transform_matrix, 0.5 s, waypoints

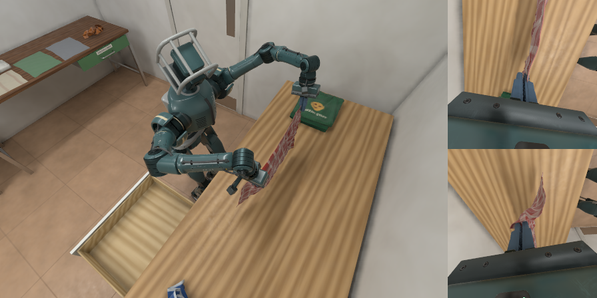R 543 -255 1194, 17 25 -95, -98 0 -17, 3. L 549 209 1200, 19 -15 -97, -98 1 -19, 2. Base. Camera 646 -590 1902, -34 46 -82, 84 55 -4
right matrix: 0.042 -0.985 0.168 0.543 -0.968 0.001 0.250 -0.255 -0.246 -0.174 -0.953 1.194; gripper: 0.003
left matrix: -0.039 -0.982 0.187 0.549 -0.989 0.011 -0.149 0.209 0.145 -0.190 -0.971 1.200; gripper: 0.002
base: 0.000 0.000 0.000

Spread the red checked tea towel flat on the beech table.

right matrix: 0.018 -0.997 0.076 0.481 -0.974 0.000 0.228 -0.244 -0.227 -0.079 -0.971 1.176; gripper: 0.005
left matrix: -0.022 -0.996 0.092 0.486 -0.989 0.008 -0.149 0.219 0.148 -0.094 -0.985 1.179; gripper: 0.001
base: 0.000 0.000 0.001
